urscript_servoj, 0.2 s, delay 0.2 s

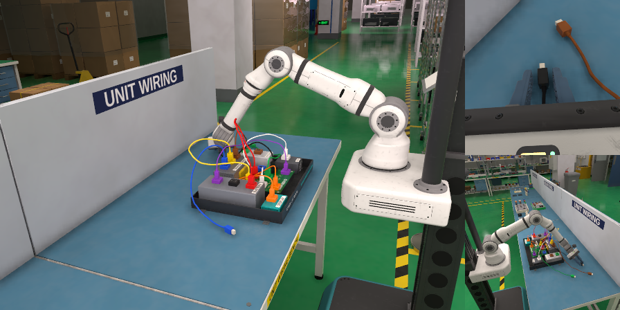R joints 1 60 86 -96 46 -41, 759 -168 21, 44 -72 -54, -85 -52 0, 28. Torso joints 495. Base. Camera 25 1320 636, 38 -85 -37, -92 -40 -4
servoj([0.0140, 1.0509, 1.5086, -1.6762, 0.7948, -0.7149])
rq_move(190)
set_torso([0.495])
set_base([0.000, 0.000, 0.0000])

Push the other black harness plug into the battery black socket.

servoj([0.0153, 1.0668, 1.5014, -1.6908, 0.7963, -0.6990])
rq_move(255)
